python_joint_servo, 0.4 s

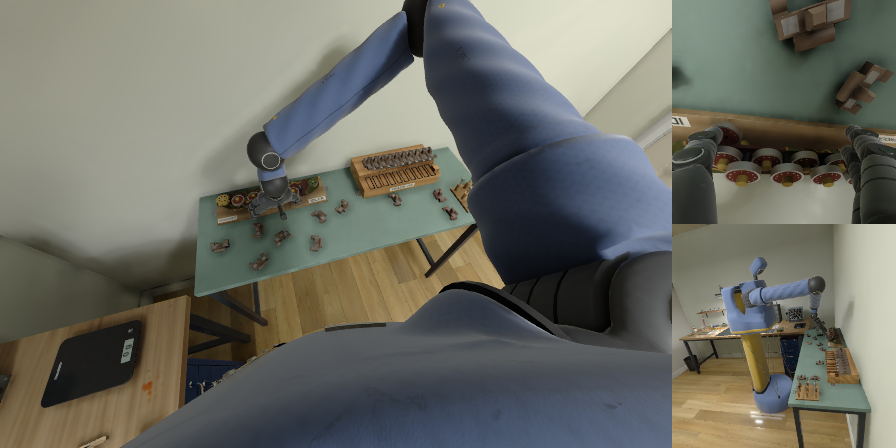R joints 97 16 -120 117 -58 -33 91, 688 56 845, 44 13 -89, -13 99 8, 152, tips 0 -92 176, 15 90 178, -15 89 178. Torso joints 725. Base. Head -16 57. Camera 124 -23 1527, 52 -15 -84, -27 -96 0
arm.servo_j([1.694, 0.273, -2.093, 2.048, -1.005, -0.581, 1.580])
arm.gripper.move(0.152)
arm.move_thumb(0.000, -0.092, 0.176)
arm.move_index(0.015, 0.090, 0.178)
arm.move_middle(-0.015, 0.089, 0.178)
torso.move(0.725)
base.move(0.000, 0.000, 0.000)
head.move(-0.278, 0.995)

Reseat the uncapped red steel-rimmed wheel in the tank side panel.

arm.servo_j([1.687, 0.259, -2.087, 2.051, -1.011, -0.587, 1.600])
arm.move_thumb(0.000, -0.090, 0.177)
